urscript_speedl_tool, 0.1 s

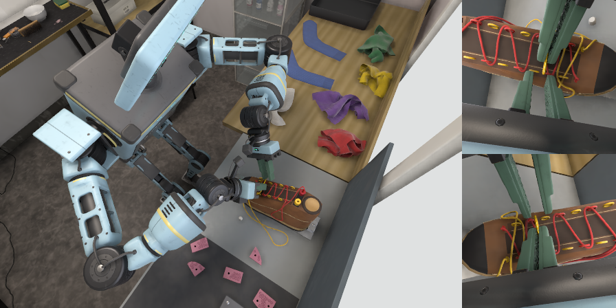R 72 747 294, 72 64 28, 69 -59 -42, 3. L 96 742 331, 22 73 -64, -69 59 43, 18. Base. Camera 876, -4 87 49, 100 4 0

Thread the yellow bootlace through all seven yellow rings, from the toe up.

speedl(in_tool([-0.004, 0.018, -0.011, -0.01, -0.72, 0.02]), a=5) # right
rq_move(255) # right
speedl(in_tool([-0.022, -0.017, 0.009, 0.01, 0.51, -0.06]), a=5) # left
rq_move(214) # left
set_base([0.000, 0.000, 0.00])
